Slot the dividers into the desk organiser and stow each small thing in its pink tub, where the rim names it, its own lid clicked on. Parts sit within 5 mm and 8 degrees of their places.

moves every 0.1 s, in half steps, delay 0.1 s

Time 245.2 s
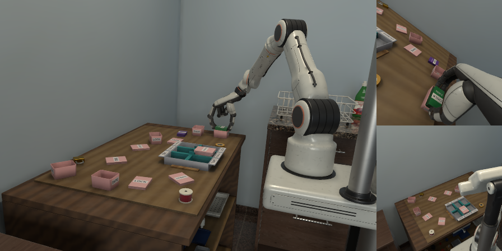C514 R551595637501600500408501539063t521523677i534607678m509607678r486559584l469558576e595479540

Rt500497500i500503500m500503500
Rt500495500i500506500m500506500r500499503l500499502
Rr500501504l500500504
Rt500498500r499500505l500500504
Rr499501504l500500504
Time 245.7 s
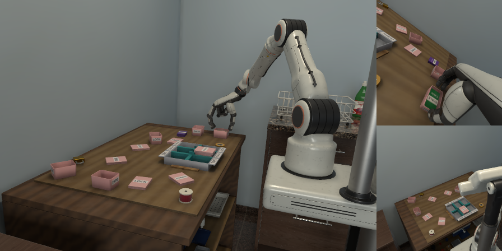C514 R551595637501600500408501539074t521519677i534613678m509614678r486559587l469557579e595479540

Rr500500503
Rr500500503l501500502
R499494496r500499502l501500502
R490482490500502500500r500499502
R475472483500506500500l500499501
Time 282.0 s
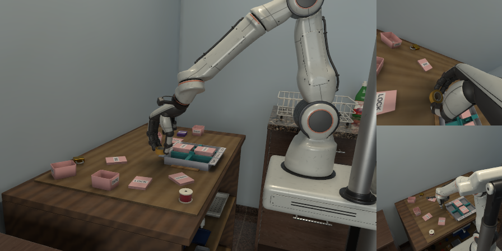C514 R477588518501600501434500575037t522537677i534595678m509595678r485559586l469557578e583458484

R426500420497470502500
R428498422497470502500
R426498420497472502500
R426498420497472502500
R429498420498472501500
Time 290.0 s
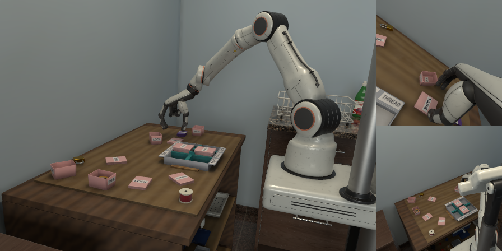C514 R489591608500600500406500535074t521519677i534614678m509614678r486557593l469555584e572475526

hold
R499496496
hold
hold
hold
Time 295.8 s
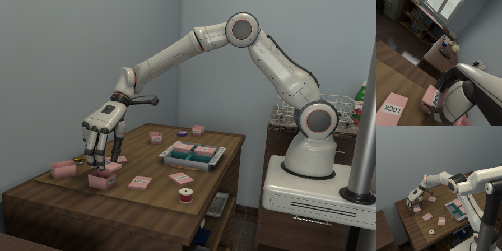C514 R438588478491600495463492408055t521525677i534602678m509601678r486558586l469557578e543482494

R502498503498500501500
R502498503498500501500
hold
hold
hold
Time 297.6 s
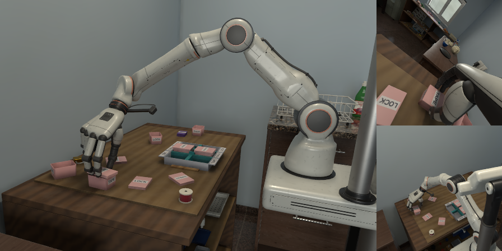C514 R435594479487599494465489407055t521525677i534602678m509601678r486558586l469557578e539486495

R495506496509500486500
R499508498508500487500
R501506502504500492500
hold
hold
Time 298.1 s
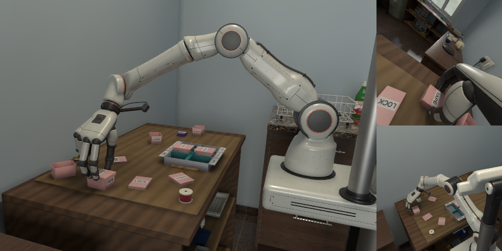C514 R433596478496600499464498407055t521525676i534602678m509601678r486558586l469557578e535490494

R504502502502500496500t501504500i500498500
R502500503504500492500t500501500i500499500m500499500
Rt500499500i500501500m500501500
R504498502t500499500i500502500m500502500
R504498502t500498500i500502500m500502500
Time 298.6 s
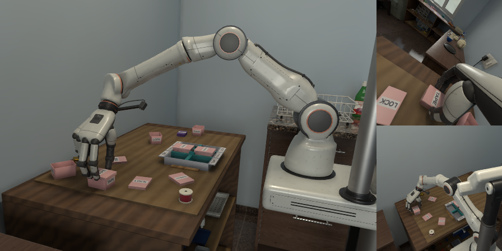C514 R433596479500600501465501407057t521524677i534602678m509602678r486558586l469557578e534491493

R502500503t500498500i500503500m500503500
R501502502t500496500i500504500m500504500
R503502500t500498500i500505500m500505500r500500501l500500501
R503500500t500501500m500505500r500500503l500500502
Rt500503500
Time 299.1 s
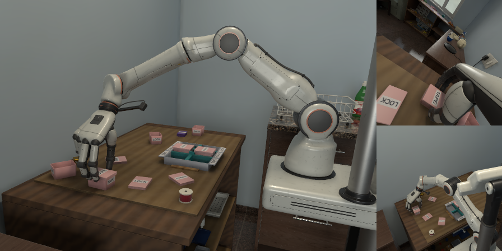C514 R433597479500600501465501406066t521520677i534608678m509607678r486558586l469557578e534491494

Rr500500503l500500502
Rr500500503l500500502
Rt500503500i500496500m500496500r500499505l501499504
Rt500505500i500494500m500494500
Rt500505500i500494500
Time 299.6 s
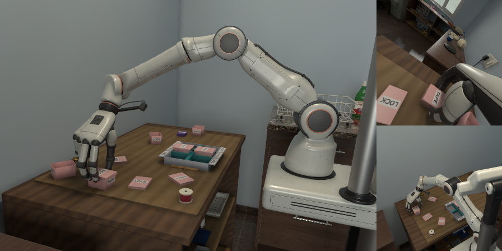C514 R433597479500600501465501406062t522524677i534607678m509608678r486557593l469556583e534491494

Rt500504500i500494500m500494500
Rt500499500i500499500m500494500
Rt500507499i499495499m500496499r500500499
Rt502524495i498488497m499491496r500500496l500500497
Rt503540490i498482496m499485494l501500496
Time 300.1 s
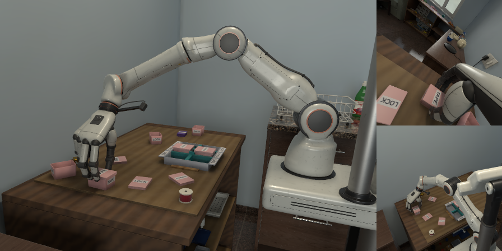C514 R433597479500600501465501406056t521525677i534603678m509602678r486557594l470556584e534491494

R503500500t504543488i498480495m499482493r500500496l501501496
R503508500i498478495m500481494r500500496l501501496
R503516500r500500496
R503522500r500500496l500501497
R503526500m499481494r499501496l500501497
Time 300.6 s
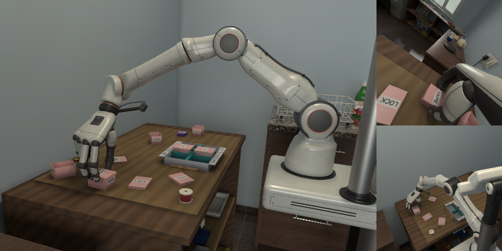C514 R433598479500600501464501407053t521528676i534602678m509602677r486557587l470557578e534492494

R503528500
R503524500r500501496l500501497
R503512500
R503502500r500501497l500501497
R503500500
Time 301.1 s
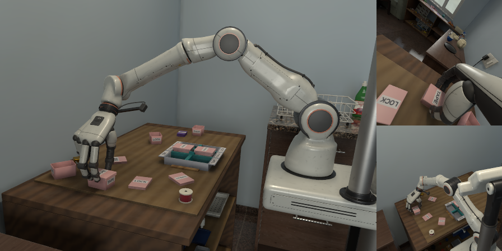C514 R433598479500600501464501407053t522528676i534602678m509602677r486558582l469558574e533492494

Rr499502499
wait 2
Rt503535491i498482496m499484495r500502499
R503496500t502529494i498485497m499487496
R503478500t502525495i498487497m499489497
R506456501t501522496i499488498m500490497
R516432508t501520497i499489498m500491498
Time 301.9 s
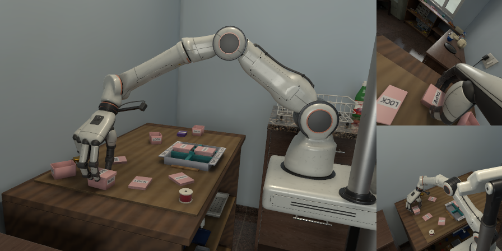C514 R433596479500600501465501406054t522527676i534602678m509602678r486561580l469559572e534491493

R534426520502500499500t501519497i499490498m500492498
R560446538503498498500t501518497i499491498
R584472550503498498500
R594490557505498496500t501517497m500493498
R598496559505498496500
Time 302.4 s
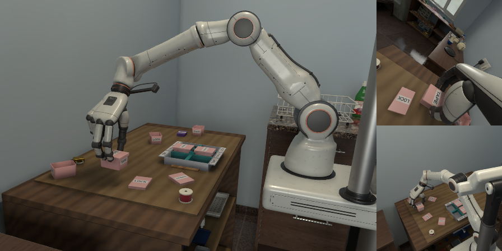C514 R445582486500600503465503406054t521527677i534602678m509602678r486561580l469559572e546479494

R597500558504498495500t501516498i499492499
R596500556505498494500
R596500556505498494500m499493498
R596500556505498494500
R597500558505498494500t502516497
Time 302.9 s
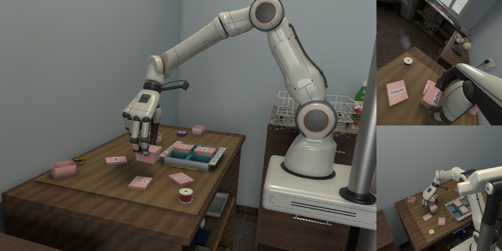C514 R471581502501600507467507406055t521527677i534602678m509602678r486561580l469559572e563467497

R597500558504498495500
R597500558506498495500
R597500558506498495500
R596500556505496494500
R592500554505498494500
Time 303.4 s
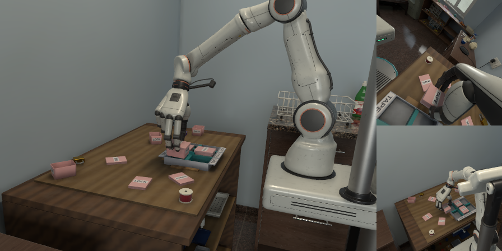C514 R498581518502599512468512406055t522527677i534603678m509602678r486561580l469559572e578461496

R579500546
R558500535504498495500
R531502519
R511500505
R503500500
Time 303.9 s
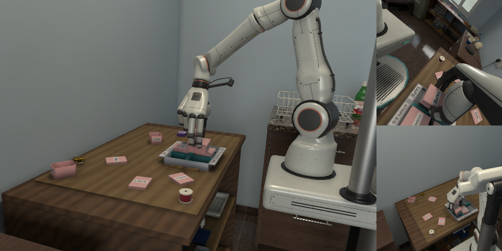C514 R515581528503599514470514406055t522527677i534603678m509602678r486561580l469559572e586459495

hold
hold
hold
Rt500515498
R500500500
hold
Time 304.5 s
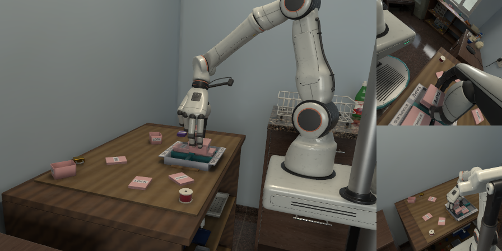C514 R516582528505599515471515406055t522527677i534603678m509602678r486561580l469559572e586459496

hold
hold
R505514494500502500500
R509530488500504497500
R506542491
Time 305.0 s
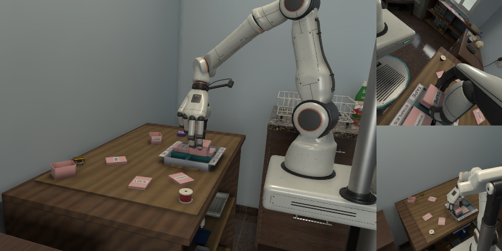C514 R516584528506599515470516406055t521526677i534602678m509602678r486561580l469559572e585459496

R502548496
R503538500
R503524500
R502514499
R502510499
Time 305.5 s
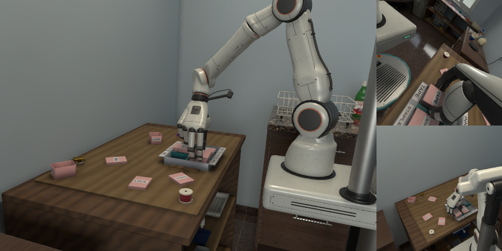C514 R516594527507599515469516406055t521526677i534602678m509602678r486561580l469559572e581461499

hold
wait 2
R502500499t501508499i500496499m500497499
R500500497t499500500i500499500m500499500
R500494497t500499500i500501500m500501500
R500488500t500499500i500502500m500502500
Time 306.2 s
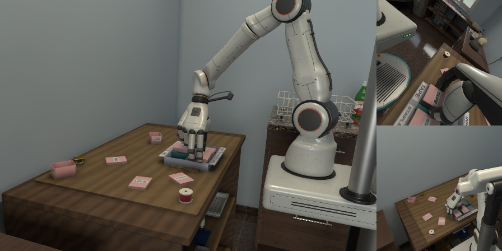C514 R516595527507599515469516406056t521525677i534603678m509603678r486561580l469559572e580461500

R502482503t500499500i500503500m500503500
R504480502t500498500i500503500m500503500
R500478490498502501500t500495500i500507500m500506500r500497504l501498504
R495478474498504501500t501498500i500505500r500496505l500498505
R492486442496508501500r500497509l501498509
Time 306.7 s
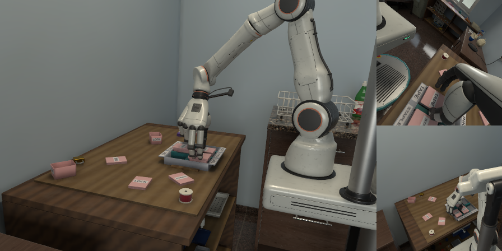C514 R516591526506599514469515406064t521522677i534607678m509607678r486560580l469559573e583460498

R487494415494512502500r500499506l501499506
R485498402495516504500t500501500l500500504
R483498396494516505500r500500503l500500502
R484498393492516506500r500500503l500500503
R485498395492516506500r500500503l501499503
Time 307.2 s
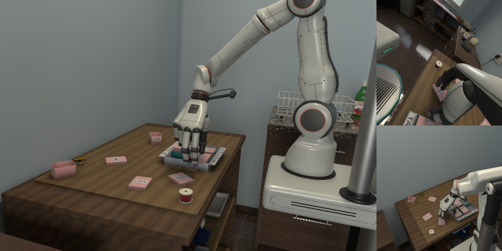C514 R512589503506599510457512410068t521522677i534610678m509611678r486557590l469557582e589458489

R485498395492516506500r500500503
R485498395490516507500
R485498395490516507500
R485500402493516508500
R488504417493514508500
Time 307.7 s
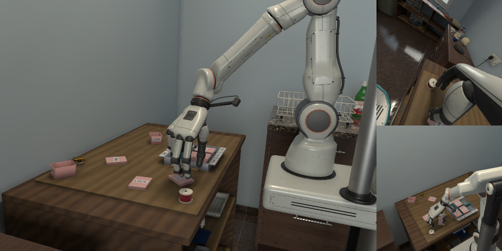C514 R507589474504600504444506417067t521522677i534611678m509611678r486557594l470556585e596456483

R493506440493510508500
R496502471
R498500491
R500498500
hold
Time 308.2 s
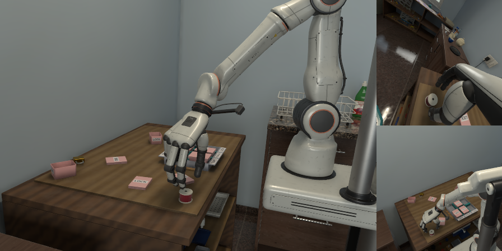C514 R505590460501600501438501422067t521522677i534611678m509611678r486557594l470556585e597456481

R501502502t500503500i500496500m500497500
R496518501t500505500i500494500m500495500
R492534499t500505500i500494500m500495500
R492540499t500505500i500496500m500495500
R498534501500500500500t500501500m500499500
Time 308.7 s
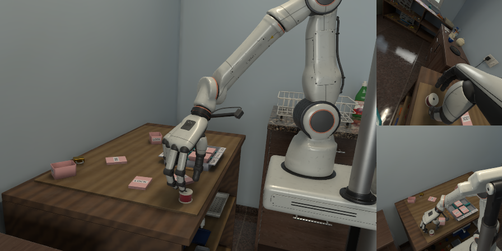C514 R504593460500600501438501422060t521525677i534606678m509607678r486557594l470556585e593457482

R501524502t500506499i499496499m500497499r500500498l500500498
R501514502t500501500i500499500m500499500r499500500l501500500
R501506502t500505499i500497499m500497499r500500499l500500499
Rt500499500i500502500m500500501r500500501l500500501
hold
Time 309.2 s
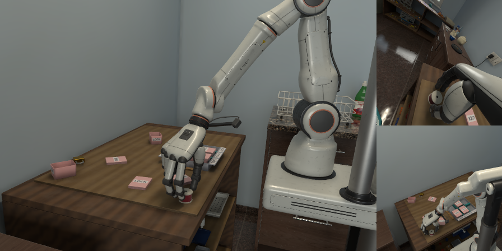C514 R503601459501600501438501422051t522530676i534602678m509603678r486557593l470556584e587458482

hold
Rt500504500i500496500m500495499
Rm500494499
hold
Rt500503500i500496500m500496500
Rt500503500i500496500m500496500
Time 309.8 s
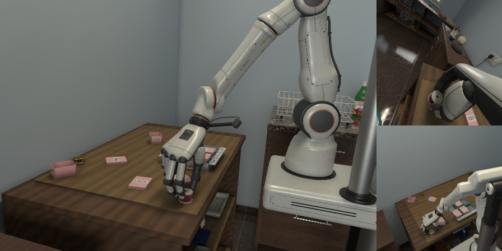C514 R503601460500600501438501422043t522534676i533599678m509598677r486557593l469556584e587458482

Ri500496500m500496500
Rt500503500i500496500m500496500
Rt500499500i500496500m500501500
Ri500499500
Rt500504500m500499500r500500499l501500499
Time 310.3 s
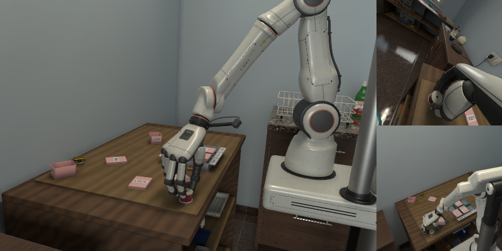C514 R503601459500600501438501422037t522535677i534593678m509594678r486557593l469556584e587458482

R503488500r500501496l501501497
R503470500m500497500r500500496l501501496
R503448508500502500500t500504499i500497499m500497499r500500496l500500496
R501428522500504500500t500504499m500496499r500501496l500500497
R503436548500508500500
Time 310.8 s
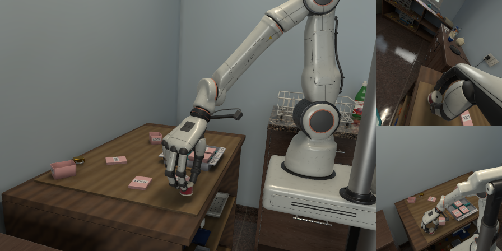C514 R503594460500600501437501422036t522537677i534594678m509594678r486557589l470556581e593457482

R506462582500514500500
R509482603500518497500
R508494608500520497500
R505500608502520499500
R507502611503518498500
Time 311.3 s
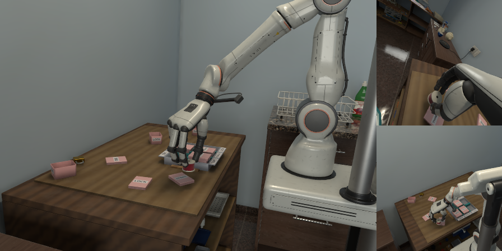C514 R505584484499600499426499433036t522536677i534593678m509593678r486558587l470556579e602456481

R509502610503518498500
R509502607503520498500
R509500610503520498500
R508500608503518498500
R508500608503518498500
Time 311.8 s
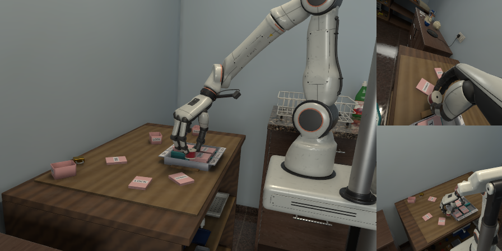C514 R507585511500600499416499446036t522536677i534593678m509593678r486558587l470556579e597456485

R506502607503520498500
R508500608504520499500
R509500610504520499500
R508500608503520500500
R508500608502520499500
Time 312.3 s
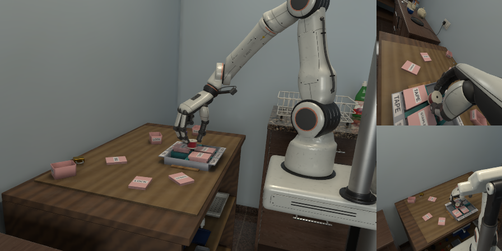C514 R509585544500600500407500464036t522536677i534593678m509593678r486558587l470556579e591458495

R509500607503518498500
R509500610504518499500
R508498608503520500500
R508498608503520500500
R508500608503520500500
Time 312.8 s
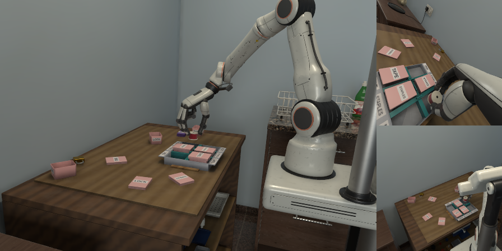C514 R511585573500600499402500481036t522536677i534593678m509593678r486558587l470556579e587462509

R509500607503520500500
R509498607504520499500
R508498608504520499500
R509500607503520500500
R508500608503520500500
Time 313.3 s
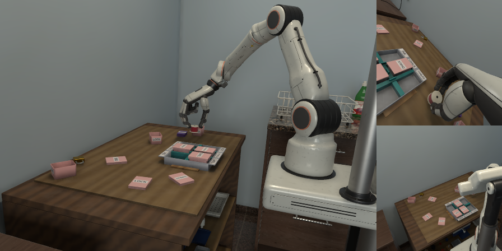C514 R513585603501600499400501499036t522536677i534593678m509593678r486558587l470556579e584470524

R508498606503518500500
R509498607506520501500
R508498606506520501500
R507498604504520502500
R507498591503516500500
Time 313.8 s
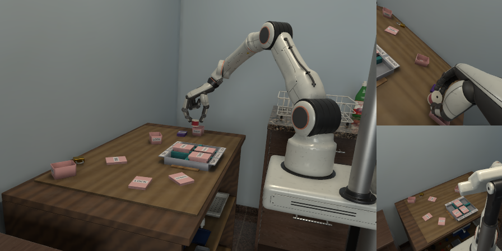C514 R516585633501600499402501518036t522536677i534593678m509593678r486558587l470556579e582482539

R507498574503514500500
R505498548506510501500
R501498519
hold
hold
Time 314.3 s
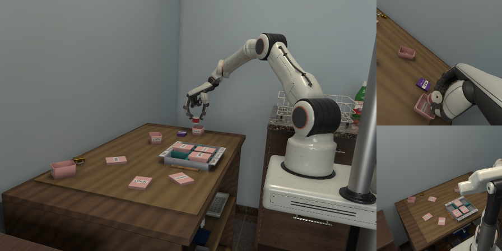C514 R517585647501600500403501526036t522536677i534593678m509593678r486558587l470556579e581492548

R502498499
R509500498t501505499i499498500l500501499
R521506495500500500500
R522518493
R516536495
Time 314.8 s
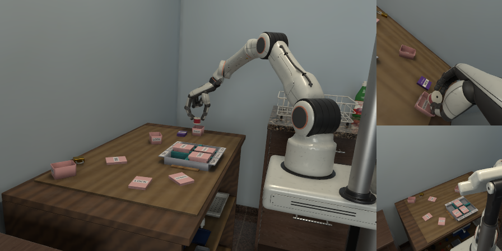C514 R519586647501600501403501526036t522537677i533593678m509593678r486558586l469557578e582491548

R508542497
R503534498
R500516497500500500500
R500506497
hold
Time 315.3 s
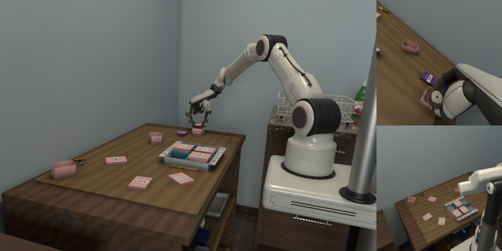C514 R521595646501600500403501526036t522537677i533593678m509593678r486558586l469557578e582493549

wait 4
R502496496
hold
hold
hold
Rt500504499i500499500m500498499
Rt500501500m500499500
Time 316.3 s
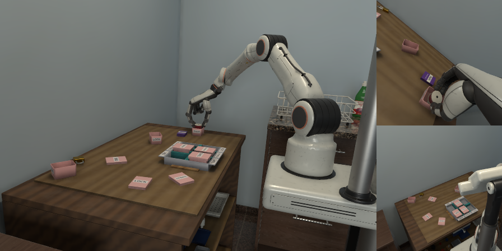C514 R521595646501600500403501526036t522537677i533593678m509593678r486558586l469557578e582493549

R500496497t500499500i500501500m500501500
Rt500499500i500501500m500501500
Rt500498500i500502500m500502500
Rt500498500i500503500m500503500
Rt500495500i500507500m500507500r500500501l500500501
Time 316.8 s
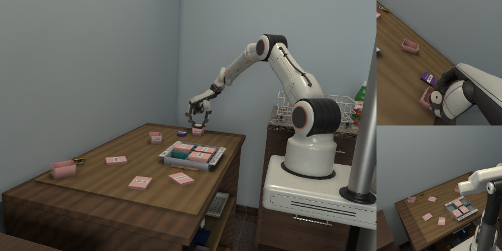C514 R521595646501600500403501526039t522534677i533595678m509595678r486558586l469557578e582493549

Rt500490500i500511500m500512500r500500503l501499503
Rt500487500i500514500m500515500r500498504l501498504
Rt499491500r500498504l501498504
Rr500500503l500500503
Rr500500503l500500502
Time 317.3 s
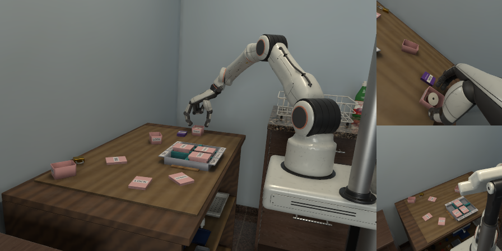C514 R521595646501600500403501526069t522521677i534611678m509612678r486557591l470555582e582493549

Rl500500502
hold
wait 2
R500494497
R500486497
R500478497
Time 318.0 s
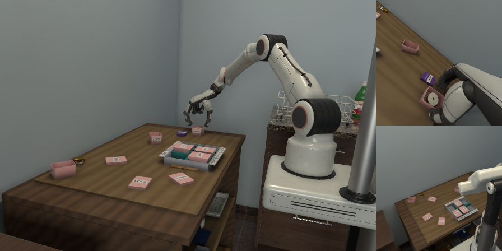C514 R520594646501600500403501526070t521521677i534612678m509613678r486557593l470555585e582493549

R502474499
R502476499
hold
hold
R500498497
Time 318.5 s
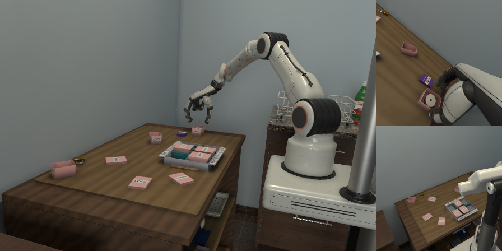C514 R521590646501600500403501526070t521521677i534612678m509613678r486557593l470555585e582491548

hold
R501496494500498500500t500498500i500502500m500502500
R501498477500496500500
R497498455500494500500
R492498429500490500500i500501500
R491496410500486500500
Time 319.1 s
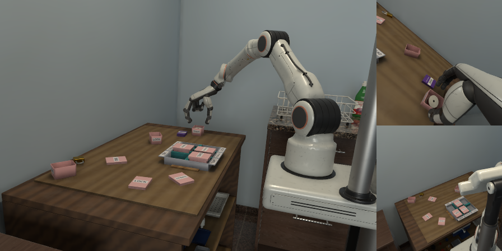C514 R520590641501600500403501523073t521519677i534613678m509614678r486557593l470555585e583488546

R490498398500482500500
R488498392497482500500
R488498392497482500500
R488498389497482500500
R488498389497482500500
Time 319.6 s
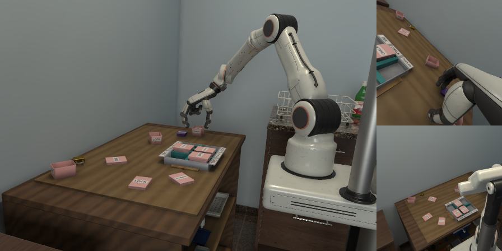C514 R517590618500600501401500510074t521519677i534614678m509614678r486557593l470555585e583475532

R488498389497482500500
R488500392497482500500
R488500389497482500500
R488498389496482501500
R490498391496482501500
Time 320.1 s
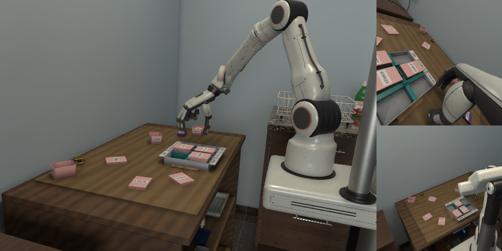C514 R513590585500600502400501492074t521519677i534614678m509614678r486557593l470555585e585466516

R489500394497482500500
R488500392497482500500
R487498391497482500500
R487498395497482500500
R489500394497482500500
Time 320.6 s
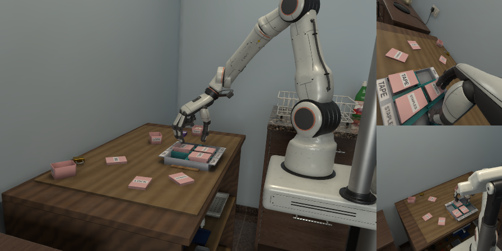C514 R510589555500600502403501475074t521519677i534614678m509614678r486557593l470555585e588460502

R490500391496482501500
R488498392496482501500
R487498395497482500500
R489500394497482500500
R490500391497482502500
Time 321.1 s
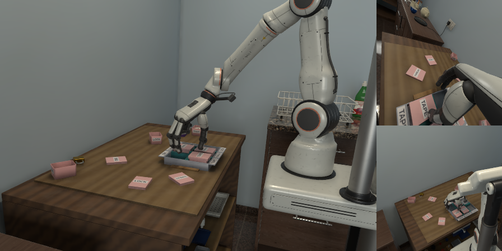C514 R506589526501600501409502459074t521519677i534614678m509614678r486557593l470555585e592457491

R489498397497484502500
R489498401496484501500
R491504420496486501500
R495506442497490502500
R496504468
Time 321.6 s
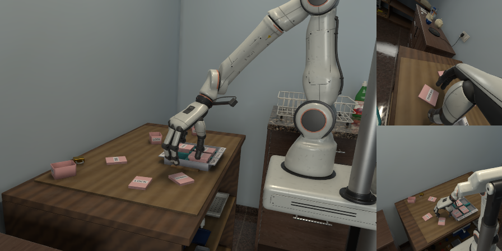C514 R503590499501600501416502445074t521519677i534614678m509614678r486557593l470555585e596456485

hold
hold
hold
hold
hold
